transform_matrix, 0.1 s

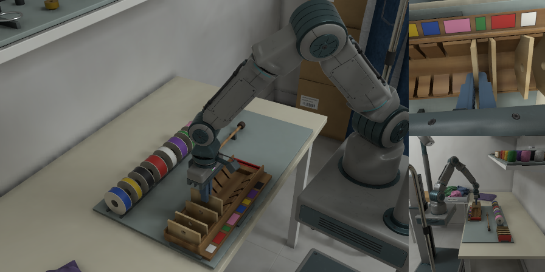R 386 323 101, 0 0 -100, -10 99 0, 5. Base. Camera -146 1001 897, 51 -65 -57, -79 -61 -2
matrix: -0.995 -0.100 0.002 0.386 -0.100 0.995 0.004 0.323 -0.002 0.003 -1.000 0.101; gripper: 0.005
base: 0.000 0.000 0.000

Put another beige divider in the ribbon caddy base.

matrix: -0.995 -0.100 0.000 0.385 -0.100 0.995 0.005 0.323 0.000 0.005 -1.000 0.087; gripper: 0.000
